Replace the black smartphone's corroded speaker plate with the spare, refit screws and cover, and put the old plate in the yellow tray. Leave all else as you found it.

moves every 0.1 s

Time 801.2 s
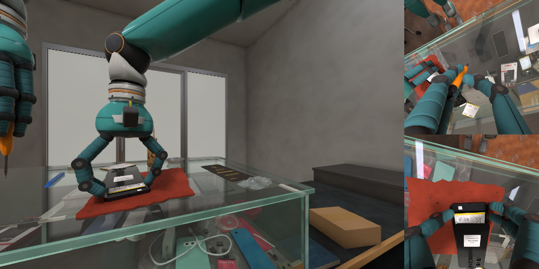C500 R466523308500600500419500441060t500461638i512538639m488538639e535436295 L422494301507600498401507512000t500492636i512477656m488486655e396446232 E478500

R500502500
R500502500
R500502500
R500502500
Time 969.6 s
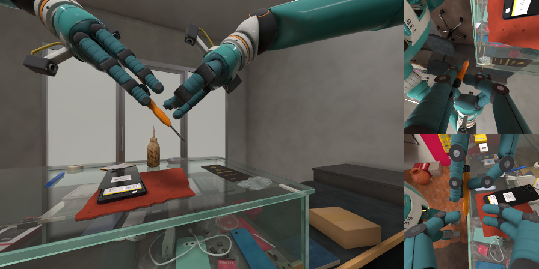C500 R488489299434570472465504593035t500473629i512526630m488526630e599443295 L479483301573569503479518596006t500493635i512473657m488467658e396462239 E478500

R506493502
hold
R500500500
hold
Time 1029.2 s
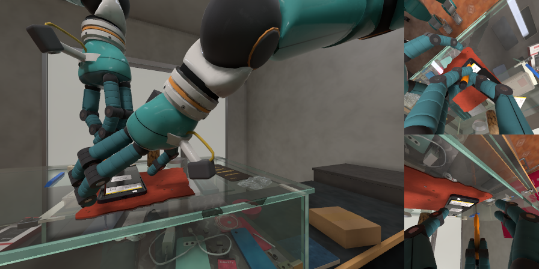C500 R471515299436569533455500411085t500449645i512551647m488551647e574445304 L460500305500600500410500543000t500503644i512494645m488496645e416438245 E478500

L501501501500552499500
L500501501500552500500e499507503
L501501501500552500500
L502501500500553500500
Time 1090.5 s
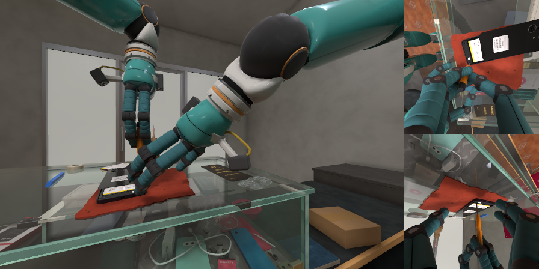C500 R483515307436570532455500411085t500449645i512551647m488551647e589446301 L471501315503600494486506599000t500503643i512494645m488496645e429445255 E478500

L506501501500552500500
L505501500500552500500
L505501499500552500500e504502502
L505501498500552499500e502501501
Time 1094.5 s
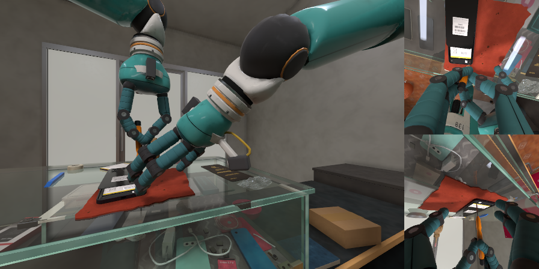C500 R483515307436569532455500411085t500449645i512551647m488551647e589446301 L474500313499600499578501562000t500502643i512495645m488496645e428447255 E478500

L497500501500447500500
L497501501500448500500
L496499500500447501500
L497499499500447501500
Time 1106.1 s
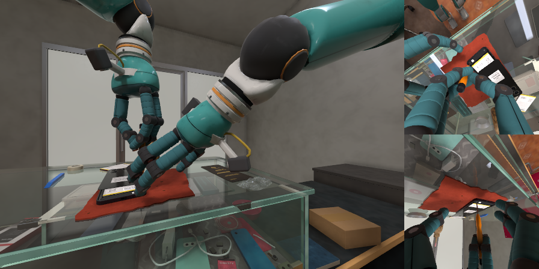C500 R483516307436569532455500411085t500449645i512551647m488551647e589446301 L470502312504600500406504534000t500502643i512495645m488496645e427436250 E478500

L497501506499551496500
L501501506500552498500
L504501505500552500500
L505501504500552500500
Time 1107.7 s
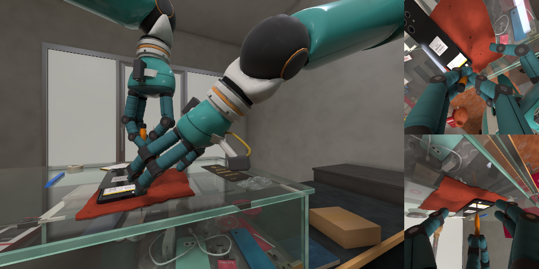C500 R483516307436570532455500411085t500449645i512551647m488551647e589446301 L476502312494600500593506465000t500502643i512494646m488496645e429449257 E478500

L499501494500552500500
L498501495500552499500e488502496
L496501495499552499500
L495501495499553500500
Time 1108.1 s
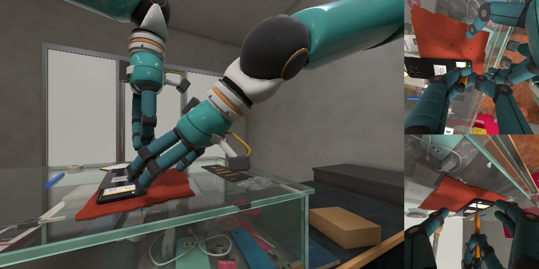C500 R483516307436569532455500411085t500449645i512551647m488551647e589446301 L475502310496600505541506409000t500502643i512494646m488496645e424451255 E478500

L495501497499553500500
L495501498499553500500
L494501499499552499500
L494501500500548499500
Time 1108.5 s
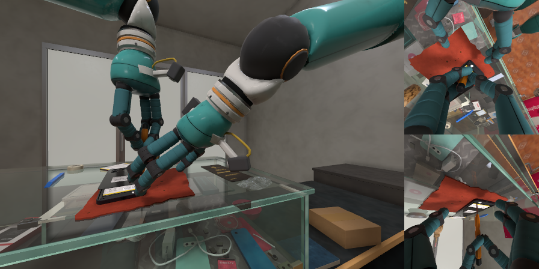C500 R483516307436570532455500411085t500449645i512551647m488551647e589446301 L473502309501600506465506407000t500503643i512493646m488496645e419455254 E478500

L496501500500530500500
L498501500500511501500
hold
Li500504499
hold
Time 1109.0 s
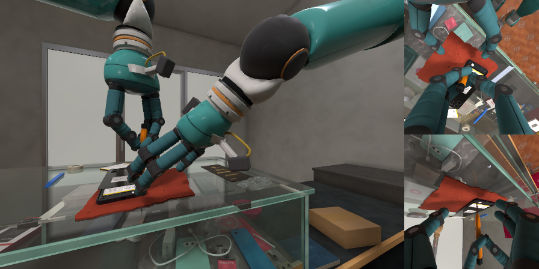C500 R483516307436570532455500411085t500449645i512551647m488551647e589446301 L472502309501600506448506415000t500503643i512493646m488496645e418456254 E478500

hold
L500498500
L500496500499496500500
L503496502497478500500t500500501i500502499m500498500
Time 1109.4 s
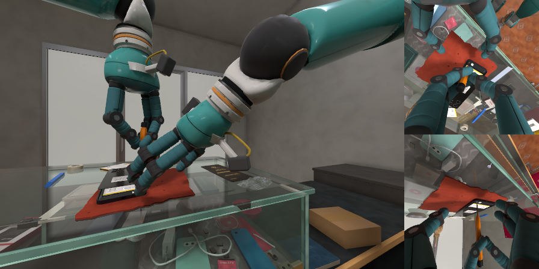C500 R483516307436570532455500411085t500449645i512551647m488551647e589446301 L472501309501600505454505412000t500503643i512495646m488495645e418455254 E478500

L505497504496458500500t500501501
L505499504497449500500m500499500e512491503
L503500503499448501500i500501500
L503500502500448501500
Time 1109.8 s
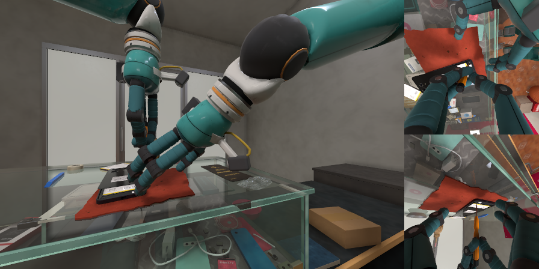C500 R483515307436570532455500411085t500449645i512551647m488551647e589446301 L474501310499600501526501404000t500503644i512494646m488494645e423452255 E478500

L503499502501447500500
L502500503501447500500
L501500504501447500500
L500500504500448501500
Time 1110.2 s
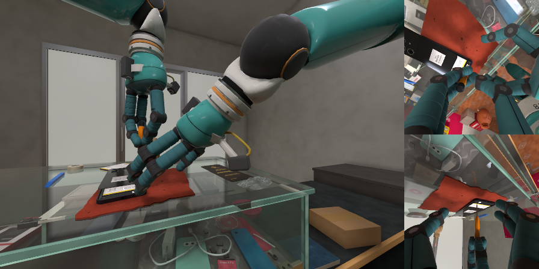C500 R483515307436570532455500411085t500449645i512551647m488551647e589446301 L475501312499600500587501451000t500503644i512494646m488494645e426450256 E478500

L500500504500447501500
L500500504501447500500
L499500503501448500500e504492498
L498500503500448500500
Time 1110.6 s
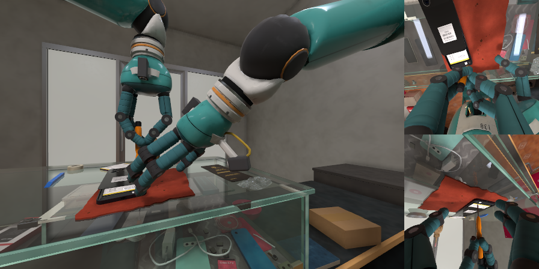C500 R483516307436569532455500411085t500449645i512551647m488551647e589447300 L474501313499600499596501528000t500503644i512494646m488494645e428448255 E478500

L498499503500448500500
L497501502500448500500
L496500501500448501500
L496500501500447501500
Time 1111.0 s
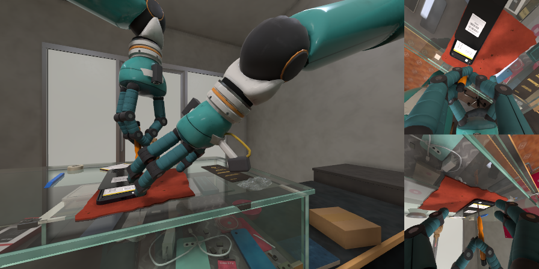C500 R483516307436570532455500411085t500449645i512551647m488551647e589447300 L473501314500600498548502588000t500503644i512494646m488494645e429445255 E478500

L496500500501448501500
L496500499501448501500
L497500498500448500500e499489495
L497500498500447500500
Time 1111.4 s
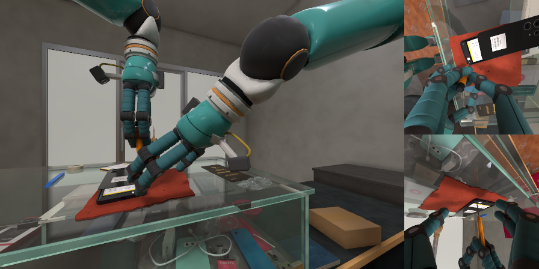C500 R483516307436570532455500411085t500449645i512551647m488551647e589446301 L471501314501600499471501596000t500503644i512494646m488494645e428441253 E478500

L497500497500447500500
L498499497500448500500
L499500497500448500500
L499500496500448501500
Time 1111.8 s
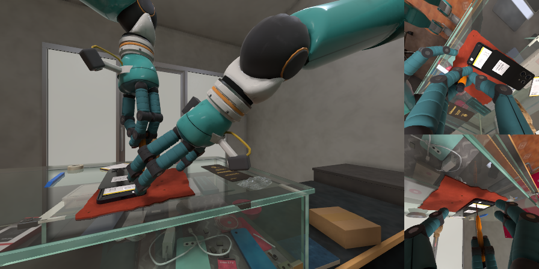C500 R483515307436570532455500411085t500449645i512551647m488551647e589446301 L471501312502600500412502547000t500503644i512494646m488494645e428437251 E478500

L500500497500452501500
L501501498500469500500
L500502499
hold
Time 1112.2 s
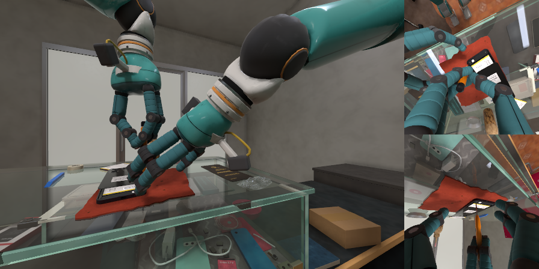C500 R483515307436570532455500411085t500449645i512551647m488551647e589446301 L471501311502600500401501512000t500503644i512494646m488494645e429434249 E478500

L500500500500500500500
hold
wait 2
L499501500
L498502500
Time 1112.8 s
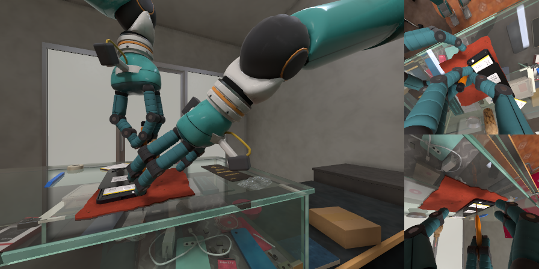C500 R483515307436570532455500411085t500449645i512551647m488551647e589446301 L471501311501600500401501512000t500503644i512494646m488494645e429434249 E478500

L498501499
hold
L500500500
hold
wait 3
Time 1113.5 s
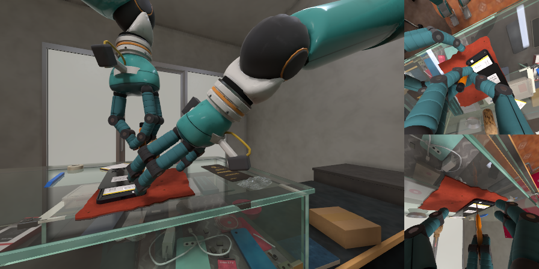C500 R483515307436570532455500411085t500449645i512551647m488551647e589446301 L470501311501600500401501512000t500503644i512494646m488494645e428434249 E478500

hold
hold
hold
hold
L500501500
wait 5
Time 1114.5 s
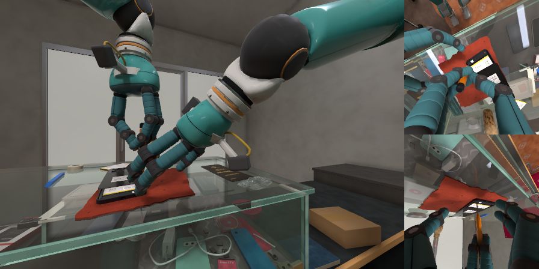C500 R483515307436570532455500411085t500449645i512551647m488551647e589446301 L470502311501600500401501512000t500503644i512494646m488494645e428434249 E478500

L500501503500522500500
L500501505499544500500e501510506
L500501506499552500500e501511507
L501501505500552500500e500511506
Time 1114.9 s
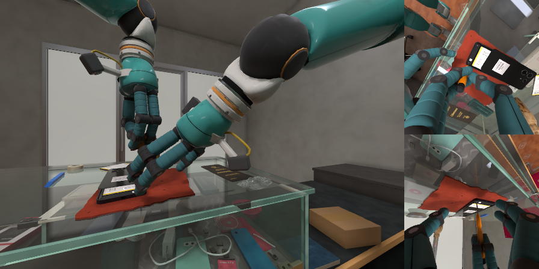C500 R483516307436570532455500411085t500449645i512551647m488551647e589446301 L470502313501600499426502567000t500503644i512494646m488495645e428437251 E478500

L502501504500553500500e500511506
L504500503500552500500e502510505
L504501503500552499500e502510506
L504501502500552499500
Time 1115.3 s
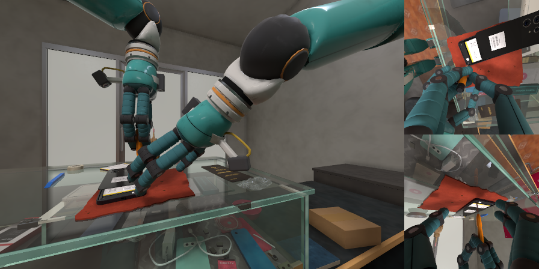C500 R483516307436569532455500411085t500449645i512551647m488551647e589446300 L472502315500600498495502600000t500503644i512494646m488494645e429442254 E478500

L504501502500552500500
L505501500500553500500
L506501499500553500500
L505501498500553500500m500499501
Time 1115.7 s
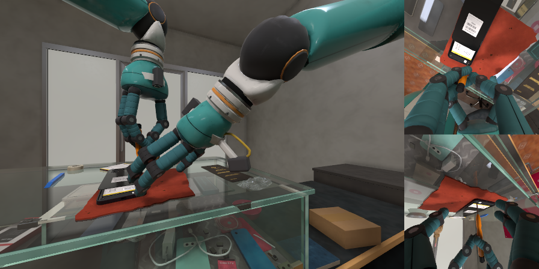C500 R483516307436570532455500411085t500449645i512551647m488551647e589446301 L474502314499600499568502574000t500504644i512492647m488496645e429446255 E478500

L504501498500552500500t500499500
L503500497500553499500
L503500496499553499500
L502500496500553500500
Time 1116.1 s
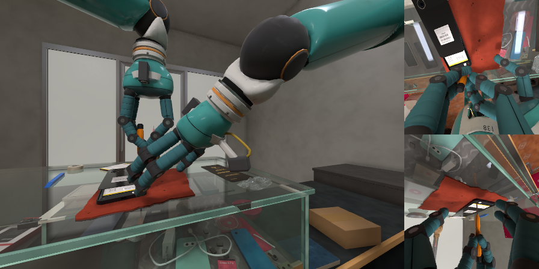C500 R483516307436570532455500411085t500449645i512551647m488551647e589446301 L475502313499600500600501503000t500503644i512492647m488495645e428449256 E478500

L501501495500552500500e494502499
L499501495500551500500i500504499
L499500495499553500500
L499500495499552499500m500499501
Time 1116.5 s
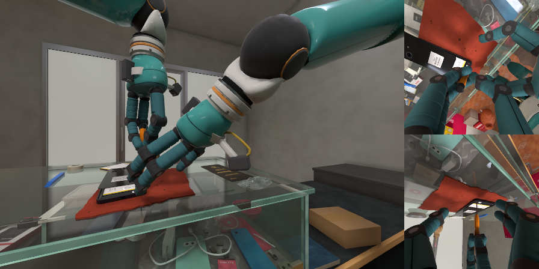C500 R483515307436570532455500411085t500449645i512551647m488551647e589446301 L475502311499600501573502432000t500503645i512493647m488495645e425450256 E478500

L498501496499552499500
L496501497500552500500
L496501497500553500500m500499500
L495501498499553500500m500499500
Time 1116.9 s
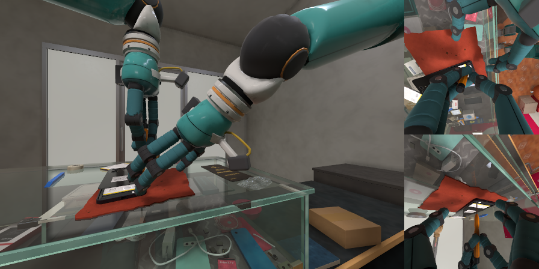C500 R483515307436570532455500411085t500449645i512551647m488551647e589446301 L474502309500600502503502400000t500503645i512493647m488496645e422453255 E478500

L495501499499553500500t500498499m500499500
L495501500499549500500e497503499
L497501500499531500500
L499500500500511500500t500499499
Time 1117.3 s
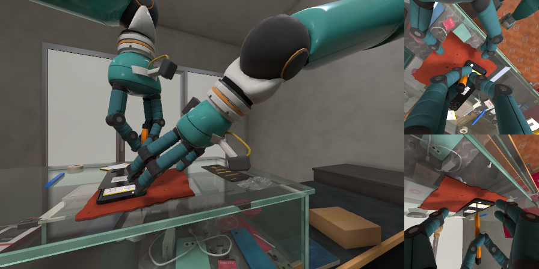C500 R483516307436570532455500411085t500449645i512551647m488551647e589446301 L472502309501600501449502414000t500503644i512493647m488496645e421455255 E478500

hold
hold
L500497500t500499500
L500495500500496500500
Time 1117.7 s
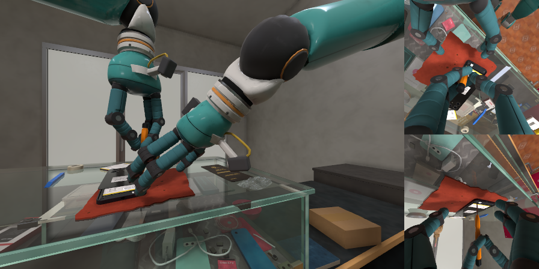C500 R483516307436570532455500411085t500449645i512551647m488551647e589446301 L472501309501600501449502414000t500504644i512494647m488495646e420455255 E478500

L503495501499478500500
L505498502499458501500
L505500502499449501500
L504500502500448500500
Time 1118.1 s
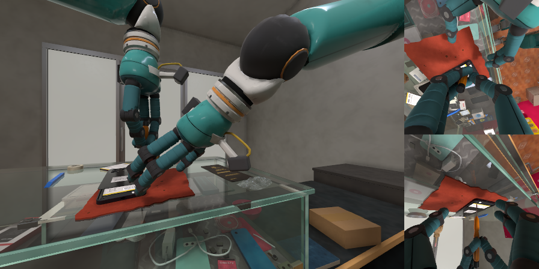C500 R483516307436570532455500411085t500449645i512551647m488551647e589446300 L474501310500600500508500400000t500504645i512494647m488495646e423453256 E478500

L503500503500448500500
L503500503500448501500
L503500503500447501500
L502500504501448500500
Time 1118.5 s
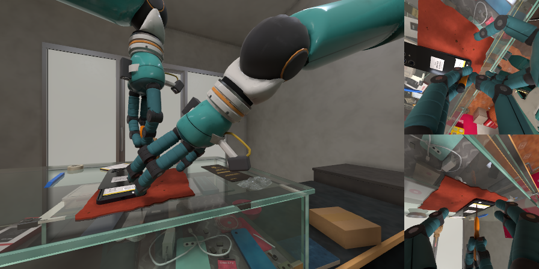C500 R483516307436570532455500411085t500449645i512551647m488551647e589446300 L475501311500600500576500436000t500504645i512494647m488495646e426451256 E478500

L501500504501448500500e504491498
L499500504500448500500
L499499504501448501500
L498501504500448501500
